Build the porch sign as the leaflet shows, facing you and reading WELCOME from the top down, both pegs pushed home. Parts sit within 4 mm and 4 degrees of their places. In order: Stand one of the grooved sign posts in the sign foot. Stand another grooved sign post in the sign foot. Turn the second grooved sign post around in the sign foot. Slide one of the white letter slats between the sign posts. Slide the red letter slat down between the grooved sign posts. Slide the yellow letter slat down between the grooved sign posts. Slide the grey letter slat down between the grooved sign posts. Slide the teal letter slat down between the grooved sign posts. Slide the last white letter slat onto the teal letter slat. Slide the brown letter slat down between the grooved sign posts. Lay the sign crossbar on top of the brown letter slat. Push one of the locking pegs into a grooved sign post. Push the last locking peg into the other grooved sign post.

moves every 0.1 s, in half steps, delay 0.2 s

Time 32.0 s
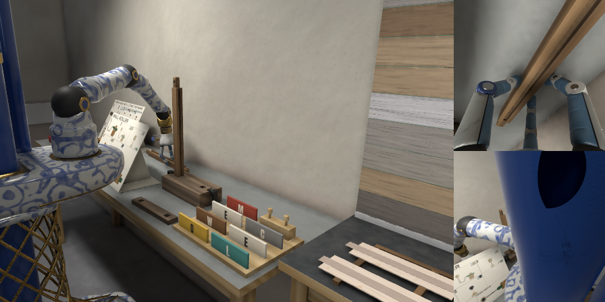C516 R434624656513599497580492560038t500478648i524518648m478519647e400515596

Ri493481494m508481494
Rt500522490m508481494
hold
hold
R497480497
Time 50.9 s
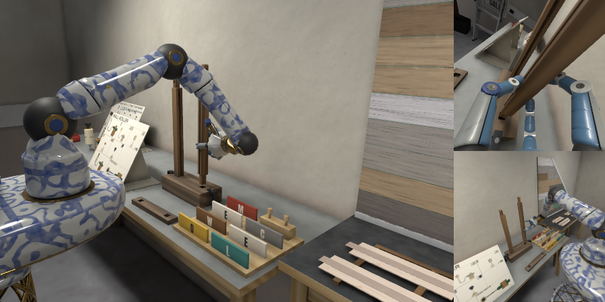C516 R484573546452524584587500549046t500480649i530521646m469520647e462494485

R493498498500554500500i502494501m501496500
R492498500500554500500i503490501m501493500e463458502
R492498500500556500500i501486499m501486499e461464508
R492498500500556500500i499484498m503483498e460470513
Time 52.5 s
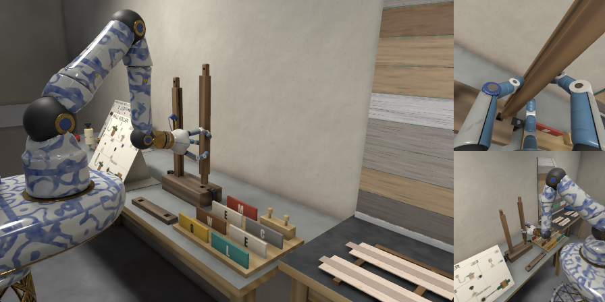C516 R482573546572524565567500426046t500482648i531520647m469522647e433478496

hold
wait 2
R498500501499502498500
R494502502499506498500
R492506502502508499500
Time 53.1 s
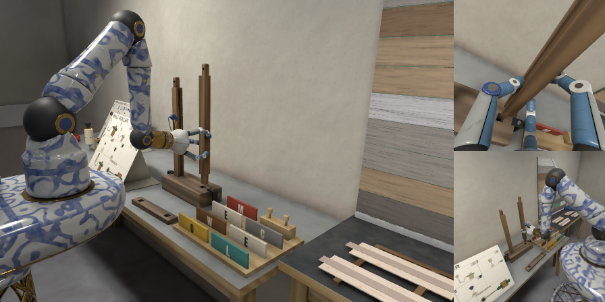C516 R482573546572524565567500426046t500482648i531520647m470522647e433478496

R492508500502508499500
R494508500502506499500
R494508500500506500500
R494510500
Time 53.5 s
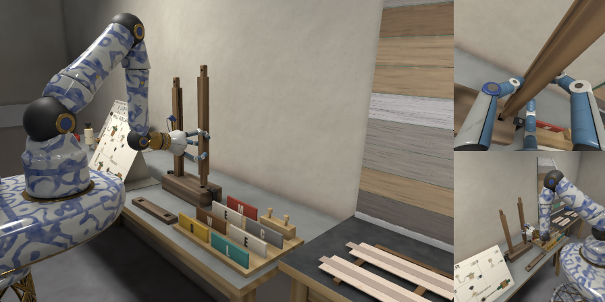C516 R480575547575523561563500422046t500482648i531520647m470522647e432480499

R496510499499504498500
R498510499
R498512501
R500510500
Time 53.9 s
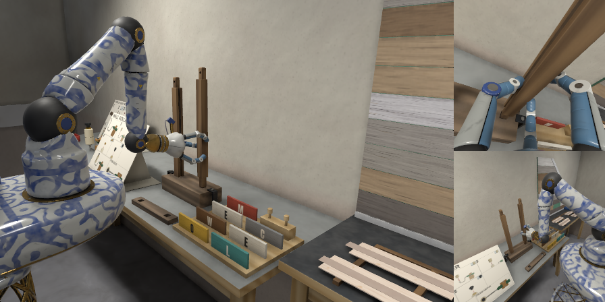C516 R479577547577523559561500420046t500482648i531520647m470522647e432482501

R500510500
R499510498
R499510498
R500510500
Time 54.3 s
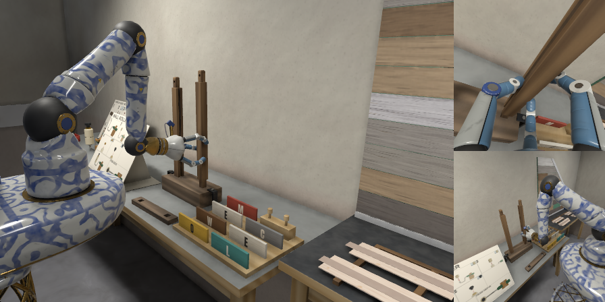C516 R479580547578523559560500420046t500482648i531520647m469521647e432485503

R500512500
R499512498
R499510498
R500510500
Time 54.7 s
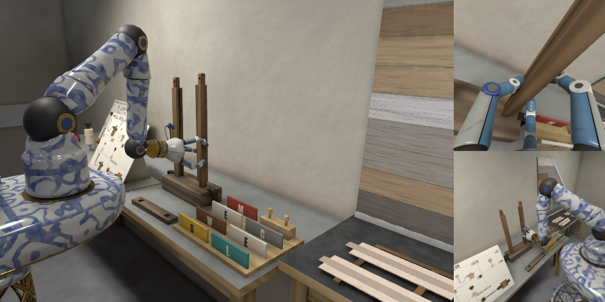C516 R479582547578523559560500420046t500482648i531520647m469521647e433487504

R500510500
R500510500
R500510500
R500512500
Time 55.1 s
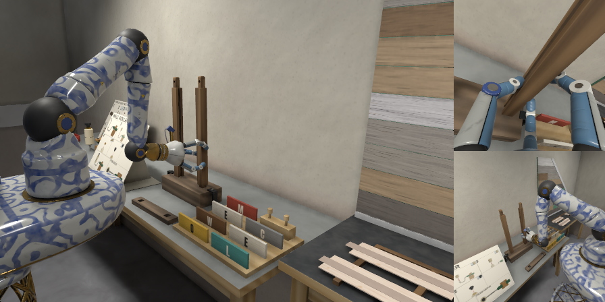C516 R479585547578523559560500420046t500482648i531520647m469521647e434490505

R499512498
R499510498
R499510498
hold
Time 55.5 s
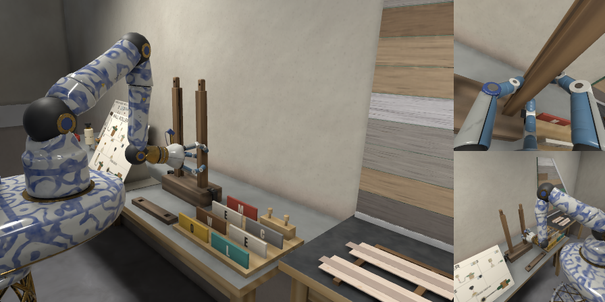C516 R479587547578522559560500420046t500482648i531520647m470521647e434492507

hold
Rt500518492i498498499m498497499
Rt500509497i499499500m499499500
R501506498t500499500i500499500m500499500
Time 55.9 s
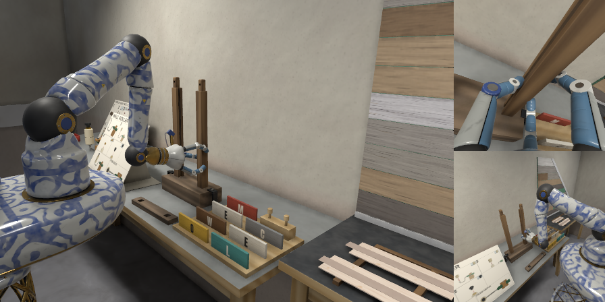C516 R480587546578522559560500420046t500482648i533521647m471522647e435492507

R502506493
R497502490
R483496482
R468490473t500503499
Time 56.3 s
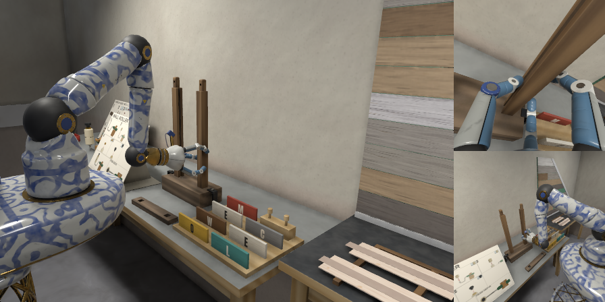C516 R480588546578523559560500420049t500479649i534521648m471522647e435493507

R465486470499500502500t500504499
R472486474497500503500t500504499i499497500m502499500
R490490478488500508500t500498499i498498500m503497500
R508496477476500511500t500492499i497498500m503496500
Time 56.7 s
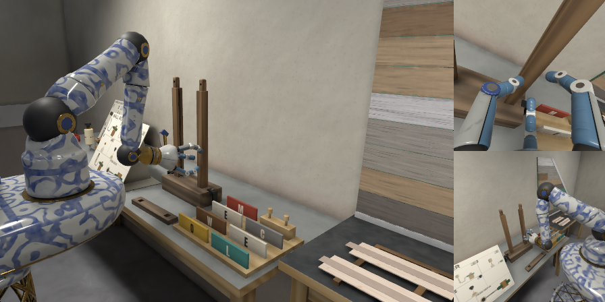C516 R473586540577525559561500420045t500482648i533520647m471521647e433490506

R525502470463498516500t500493499i496497499m503495500
R538504465455496516500i495497499m503496500
R548504462450492515500i495497500m504496500
R552502463450488514500i496497500m504497500
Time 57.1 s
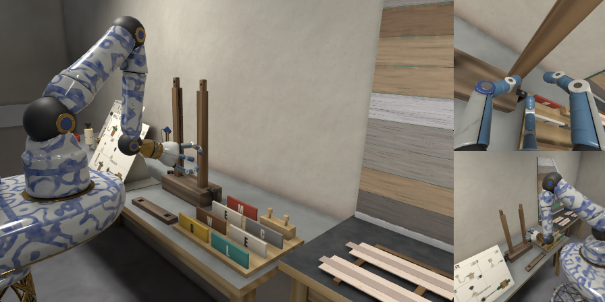C516 R477587534573545551562486423043t500475647i529517647m475516647e432477496

R558496462451482509500i496498500
R559492459452478505500i496498500
R561490457452476500500i497498500
R561488457454474498500
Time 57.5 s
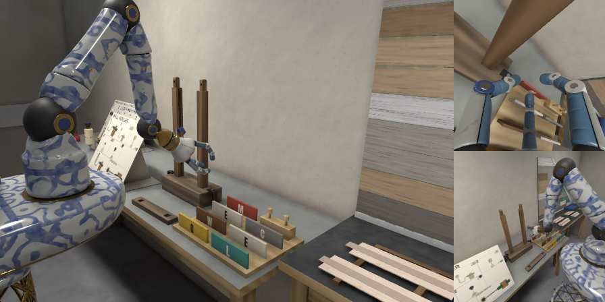C516 R489587525565565540572465440036t500475647i524514647m478513647e432468485

R560486453456470497500
R559488449458468497500
R555488444460468496500
R552492440460468496500
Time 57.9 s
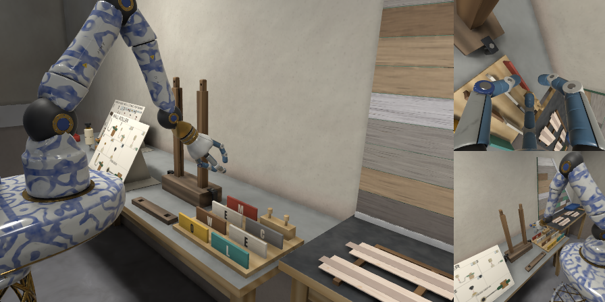C516 R501585515559575531581449471035t500475647i522512647m479513647e433465479

R549494435462466498500
R545500428463464500500
R540508419464462506500
R534518412463462510500
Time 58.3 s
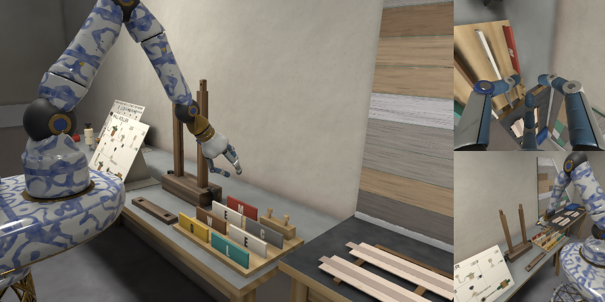C516 R512584501553581523582444507035t500475647i522512647m479513647e438464472

R529528407467464517500
R523536407471464522500
R518544404474466528500
R512554408480468532500
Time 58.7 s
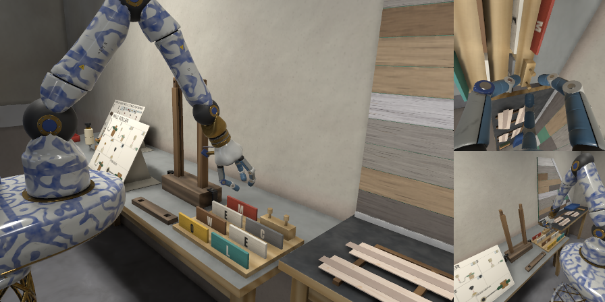C516 R517589482538591514581459542035t500475647i522512647m479513647e451466454

R507562417485472535500
R502564429488476532500
R500556452492484523500
R500542475495492514500
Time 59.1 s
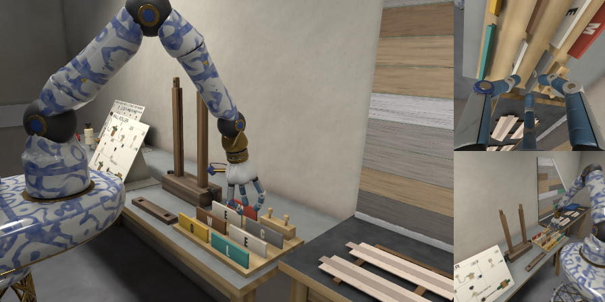C516 R518602464513599508576485563035t500475647i522512647m479513647e465478434

R498522492498498507500
hold
hold
hold
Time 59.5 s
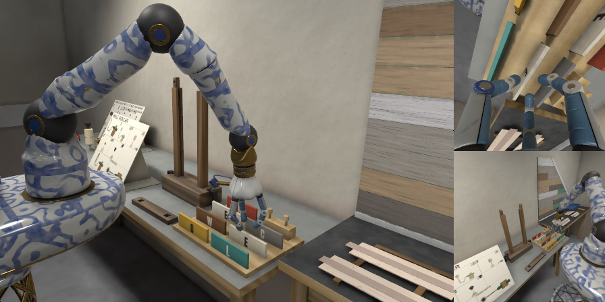C516 R518608461506600506574491566035t500475647i522512647m479513647e469483431

hold
R504518499498500501500
R506538498
R504548501498500501500
R502544499498500501500
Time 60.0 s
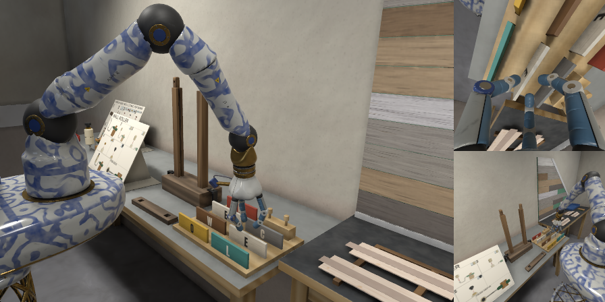C516 R518610461506600505575492566035t500475647i522512647m479513647e471485433

R499536498
R497528497
R497516497
hold
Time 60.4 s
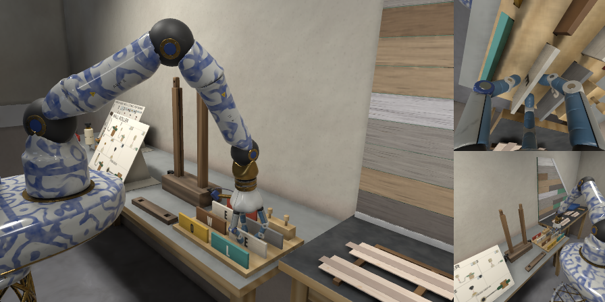C516 R519619461505600505574493566035t500475647i522512647m479513647e474491435

hold
hold
Rt500512500i498499500m502499500
hold
Rt500514499i498499500
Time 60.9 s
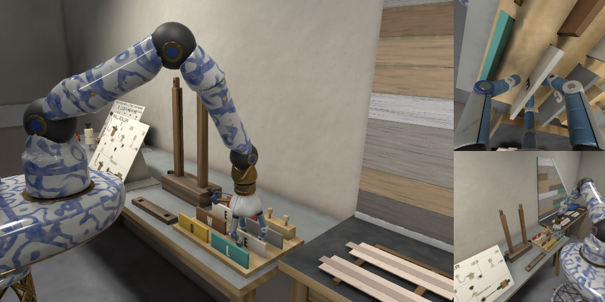C516 R518620460506600504574493566034t500475647i522512647m479513647e474491435

Rt500514497
Rt500511497
Rt500512495
Rt500514492i499497499m500497499
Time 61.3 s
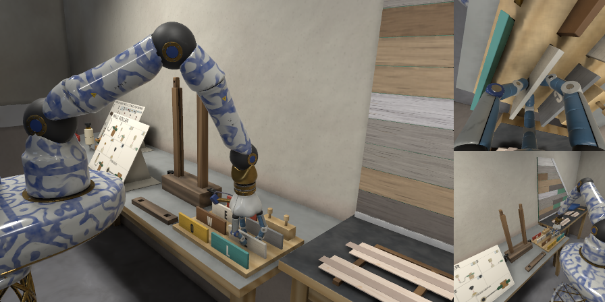C516 R518620460506600504575493566021t500492646i520512647m480513647e474491435

Rt500516490i499495498m500494498
Rt500516490i498491497m500490497
Ri498488497m500487497
Ri498485497m501485497
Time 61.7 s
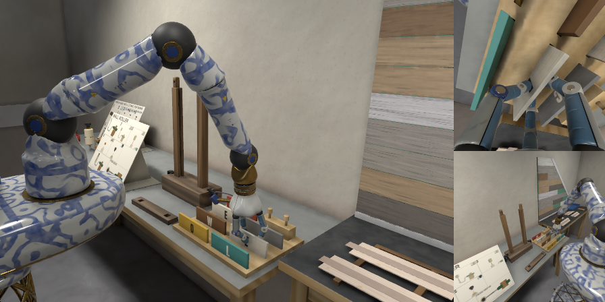C516 R518620460506600504575493566020t500496644i520515647m480515647e474491435

hold
R500496500
R500482500
R501462502
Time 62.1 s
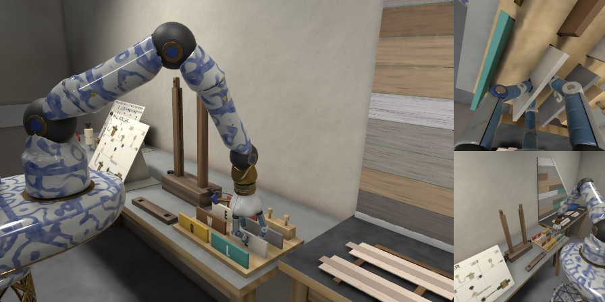C516 R518620460506600504574493566019t500496645i520514647m480514647e474491435

R500440506503500495500
R500422515505500486500
R498404532508500475500
R495390545510502468500
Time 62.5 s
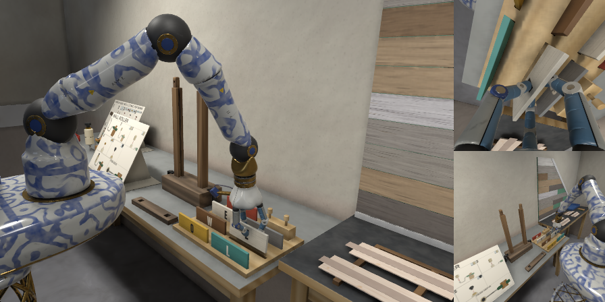C516 R519613461507600505574491566019t500496645i520514647m480514647e471486434

R490386555513502465500
R483388560515500463500
R476392566517498464500
R471396570518498468500
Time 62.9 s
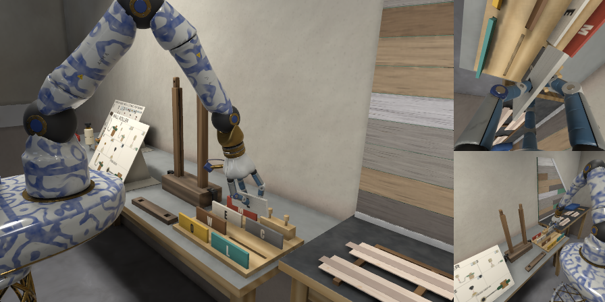C516 R518588471532594513570467564019t500496645i520514647m480514647e450464441

R464402572517496473500
R454408577518496476500
R445414579518496483500
R438420579517494487500
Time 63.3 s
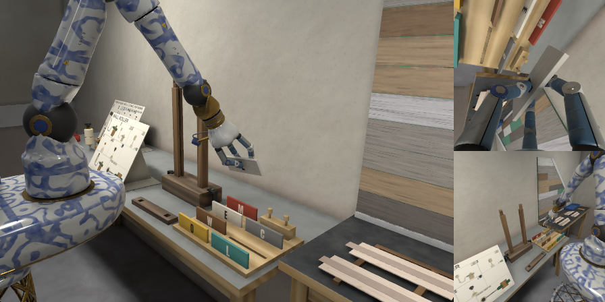C516 R512566486552582525559445559019t500496645i520514647m480514647e428453448

R432428578515494494500
R427434582512494499500
R421438583511494503500
R417442585510494506500e449496479
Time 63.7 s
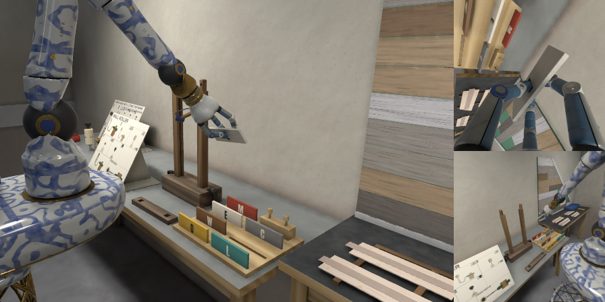C516 R498549503557574537552434554019t500496645i520514647m480514647e409449446

R417444585506496509500
R417444585505496511500
R419442584503496510500
R420442586501496510500
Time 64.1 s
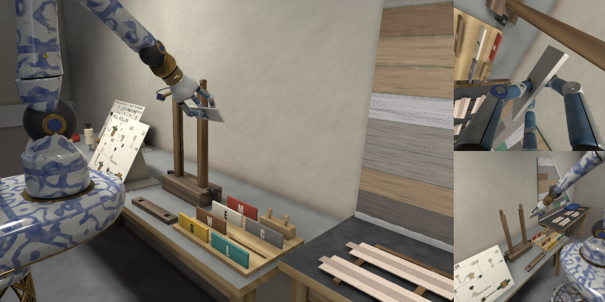C516 R481536520553574542553432551019t500496645i520514647m480514647e400449441

R424438587498498509500
R431438589495498505500
R442440586494500502500
R457446580496500499500
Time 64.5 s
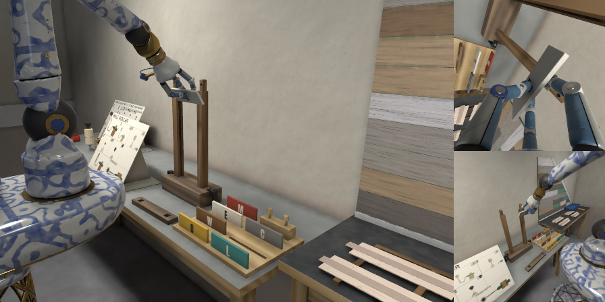C516 R464523537548577543556436552019t500496645i520514647m480514647e399449443

R481464561498500499500
R499482542498500499500
R504492522
R503496510
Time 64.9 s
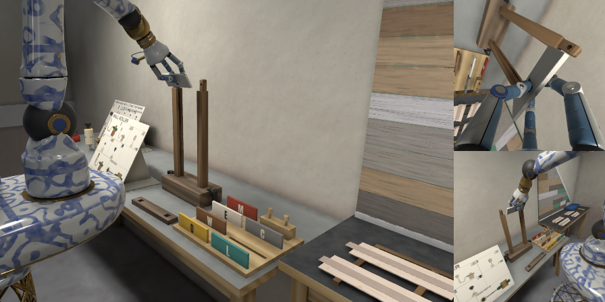C516 R457514552548578540556437554019t500496645i520514647m480514647e406450451

hold
hold
hold
hold
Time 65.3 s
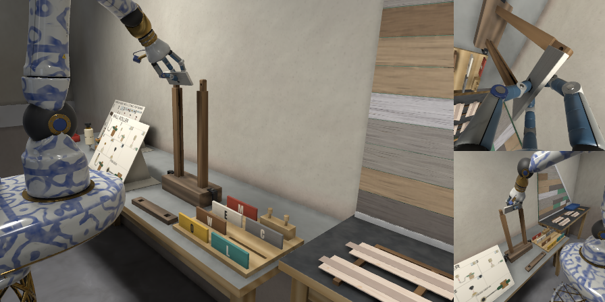C516 R458513554549578540556437554019t500496645i520514647m480514647e406450452

hold
R516504506505500495500
R530506513508500490500
R531510516
R523510517
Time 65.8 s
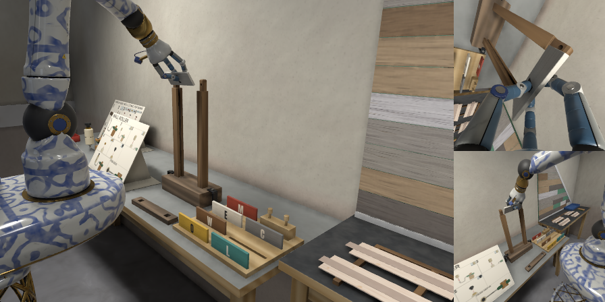C516 R461514555551575542553434553019t500496645i520514647m480514647e407450453

R518508512498500501500
R512508505497500503500
R507508502495500505500
R502508501495500505500
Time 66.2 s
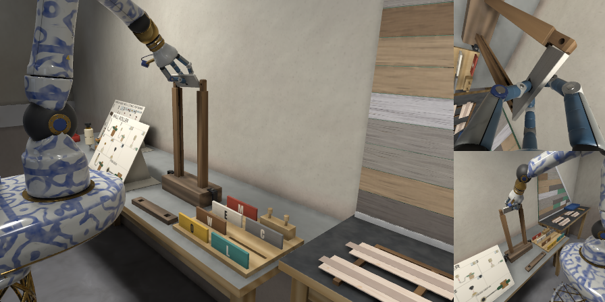C516 R465516558551575541554435553019t500496645i520514647m480514647e411451456

R499506504494500508500
R497500505494500510500
R501500504495500512500
R505502503496502516500
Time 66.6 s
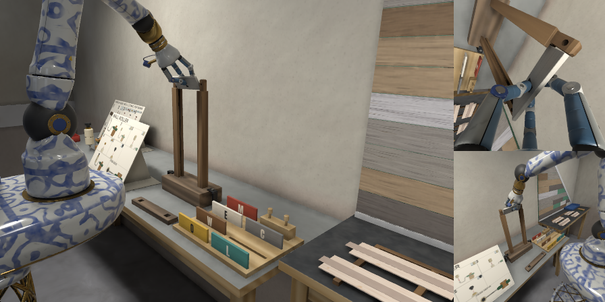C516 R465517559547580538557440556019t500496645i520514647m480514647e413452458

R509500502489502522500
R511498503480500526500
R512498507476500527500
R512502507476500527500
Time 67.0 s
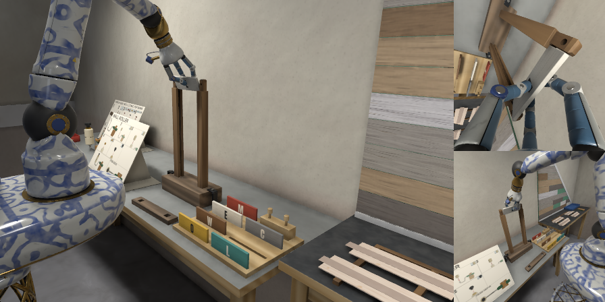C516 R466517559535589530565454560019t500496645i520514647m480514647e419454463

R507502504484500517500
hold
R499498498500500500500
hold
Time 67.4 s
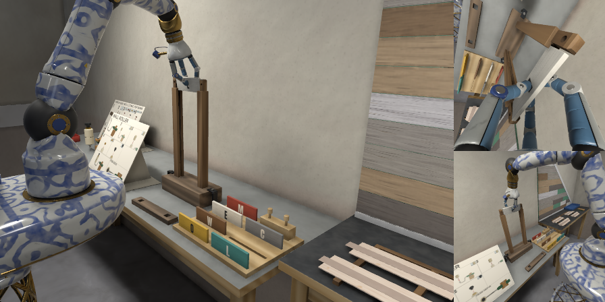C516 R467518560523595520570470564019t500496645i520514647m480513647e426458470

R500500500
hold
hold
hold
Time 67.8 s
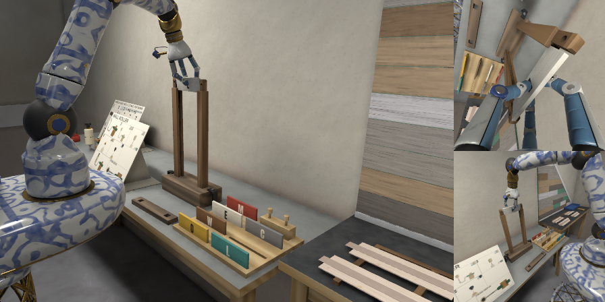C516 R467518560523595520570469564019t500496645i520514647m480513647e426458470

R502512501495500505500
R505524503490500511500
R508540506488500516500
R508552506486500518500
R505570505489500513500
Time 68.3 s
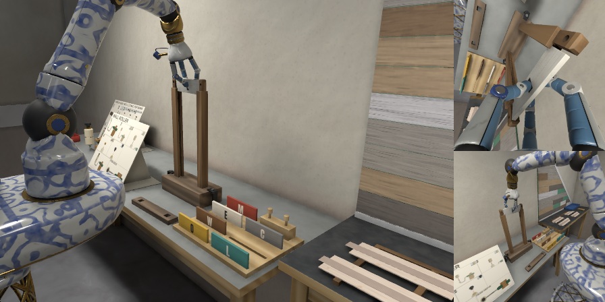C516 R467520560520597517571474565019t500496645i520514647m480514647e428460472

R503588503
R498602501
R499610498500500500500e521514509
R499614498
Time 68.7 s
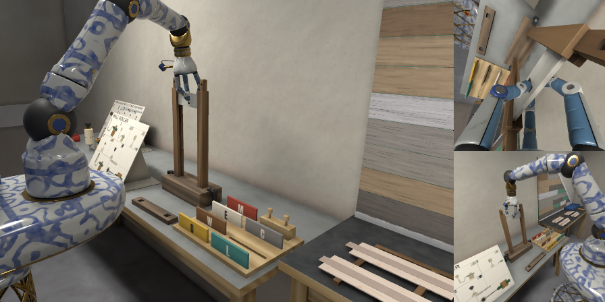C516 R468537561511599510573486567019t500496645i520514647m480514647e435466479

R499614498
R498614499
R500614500
R500614500
